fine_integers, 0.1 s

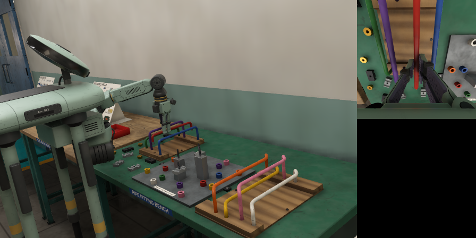R 635 88 118, 0 0 -100, -2 -100 0, 11. Base. Camera -365 -1365 652, 58 77 -27, 77 -62 -13
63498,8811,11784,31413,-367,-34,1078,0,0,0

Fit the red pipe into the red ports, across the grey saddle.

62729,7497,16243,31376,-1470,-38,37,0,-16,-2
